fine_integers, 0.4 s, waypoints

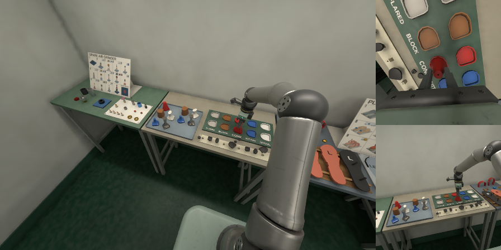R 655 52 69, 0 0 -100, 97 -26 0, 30. Base. Camera 6 176 706, 63 22 -75, 33 -94 0
65475,5210,6864,-24928,-19093,0,2999,0,0,0

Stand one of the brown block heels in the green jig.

65504,5432,7308,-24869,-19101,-25,4240,3,-23,0
